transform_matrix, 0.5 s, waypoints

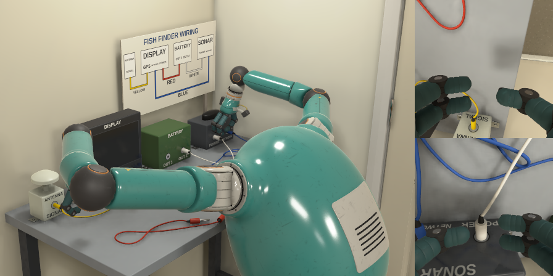R 581 -451 66, 23 11 -97, -6 99 10, 29, tips 0 -23 129, 12 22 130, -12 23 130. L 448 330 99, 19 -18 -96, 2 98 -18, 25, tips 0 21 130, 12 -21 131, -12 -20 130. Base. Camera -749 1293 869, 59 -73 -35, -78 -63 1
right matrix: -0.971 -0.061 0.230 0.581 -0.037 0.993 0.110 -0.451 -0.235 0.098 -0.967 0.066; gripper: 0.029; thumb: 0.000 -0.023 0.129; index: 0.012 0.022 0.130; middle: -0.012 0.023 0.130
left matrix: -0.981 0.024 0.193 0.448 -0.012 0.983 -0.182 0.330 -0.194 -0.180 -0.964 0.099; gripper: 0.025; thumb: 0.000 0.021 0.130; index: 0.012 -0.021 0.131; middle: -0.012 -0.020 0.130
base: 0.000 0.000 0.000

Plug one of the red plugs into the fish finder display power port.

right matrix: -0.972 -0.062 0.227 0.483 -0.037 0.993 0.112 -0.451 -0.232 0.100 -0.967 0.085; gripper: 0.028; index: 0.012 0.021 0.130; middle: -0.012 0.022 0.131
left matrix: -0.981 0.024 0.193 0.448 -0.012 0.983 -0.181 0.330 -0.194 -0.180 -0.964 0.099; thumb: 0.000 0.022 0.130; index: 0.012 -0.021 0.130; middle: -0.012 -0.021 0.131
